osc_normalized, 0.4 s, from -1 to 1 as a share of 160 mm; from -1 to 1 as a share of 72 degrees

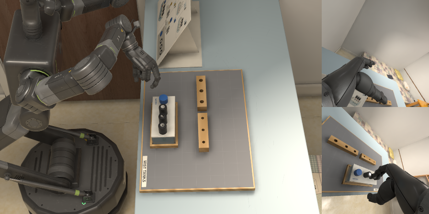R 433 -126 198, -13 -27 -95, 89 -46 2, 52, tips 15 13 125, 23 80 125, 6 81 126, -10 40 66, -22 39 59. L 573 215 415, 20 -95 -24, -97 -22 5, 96, tips 15 12 123, 21 -106 124, 4 -106 125, -13 -107 122, -28 -104 102. Base. Camera 558 -1422 1637, -4 63 -77, 100 -2 -7

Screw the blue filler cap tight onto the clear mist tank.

[-0.040, 0.006, 0.030, -0.015, 0.019, 0.042, -0.09, 0.000, 0.000, 0.000, 0.000, 0.000, 0.000, 0.000, 0.000, 0.000, 0.000, 0.000, 0.000, 0.000, 0.000, 0.000, 0.003, -0.001, -0.001, 0.000, 0.000, 0.000, -1.00, 0.000, 0.000, 0.000, 0.000, 0.000, 0.000, 0.000, 0.000, 0.000, 0.000, 0.000, 0.000, 0.000, 0.000, 0.000, 0.000, 0.000, 0.000]
